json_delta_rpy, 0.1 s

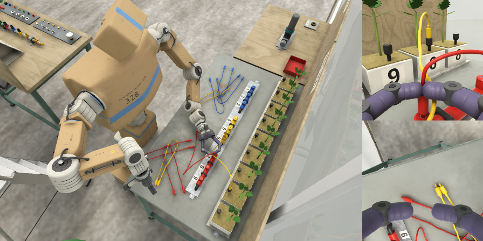R 355 -332 1040, 7 -1 -100, -94 34 -7, 18, tips 0 -18 130, 0 17 130. L 528 -6 936, 79 -61 -2, -62 -79 1, 0, tips 0 8 130, 0 -7 132. Base. Camera 637 -525 2083, -27 45 -85, 86 52 0

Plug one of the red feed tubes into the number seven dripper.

{"left": {"position": {"x": -1.4, "y": 1.0, "z": -4.1}, "rotation": {"roll": -0.2, "pitch": -0.1, "yaw": 0.0}}}
